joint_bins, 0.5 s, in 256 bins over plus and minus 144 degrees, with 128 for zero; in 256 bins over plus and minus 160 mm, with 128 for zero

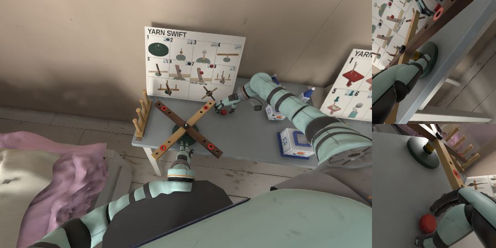R joints 24 49 -24 66 115 -75 -60, 458 -361 20, 0 1 -100, 36 93 0, 46, tips 13 10 105, 18 69 106, 4 69 105. L joints 24 5 -74 97 14 -99 84, 288 -83 21, 6 13 -99, -90 44 0, 23, tips 47 -87 63, 23 -120 82, 4 -126 89. Torso joints 279. Base. Camera 112 -18 671, 45 -19 -87, -33 -94 4

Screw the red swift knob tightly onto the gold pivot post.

128 127 128 127 128 128 127 125 128 131 128 128 125 128 128 125 128 129 128 128 127 128 129 128 75 128 128 128 128 128 128 128 128 128 128 128 128 128
